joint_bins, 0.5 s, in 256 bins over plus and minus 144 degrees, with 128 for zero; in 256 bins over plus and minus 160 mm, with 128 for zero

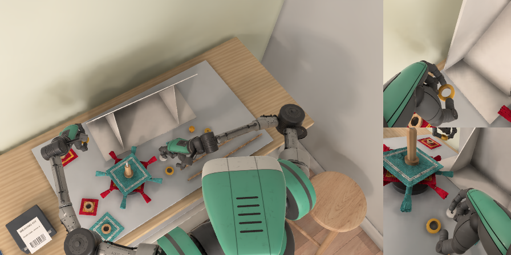R joints 86 49 -81 131 53 -63 70, 431 3 855, -11 28 -95, 93 38 0, 27, tips 16 18 107, 16 75 108, 6 44 74, -10 40 66, -21 39 60. L joints 89 48 -70 66 103 -59 -3, 677 235 880, -14 -37 -92, -94 35 0, 16, tips 17 -25 107, 17 -67 108, 6 -45 63, -10 -41 57, -21 -41 52. Torso joints 167. Base. Camera -45 374 2261, 35 -33 -88, -57 -82 8

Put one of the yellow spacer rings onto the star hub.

128 128 128 128 128 128 128 72 128 128 128 128 128 128 128 128 128 128 128 128 128 128 128 132 138 130 147 134 120 129 1 128 124 127 129 132 126 128 128 128 128 127 127 128 127 127 127 128 128 128
